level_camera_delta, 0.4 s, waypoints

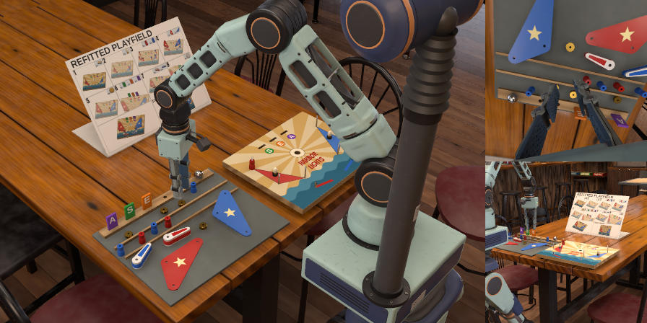R -155 1045 1247, 1 100 1, -32 1 -95, 30. Base. Camera 1154, 0 61 79, 100 0 0

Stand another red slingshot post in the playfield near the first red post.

R464534464500491501500 B500500500
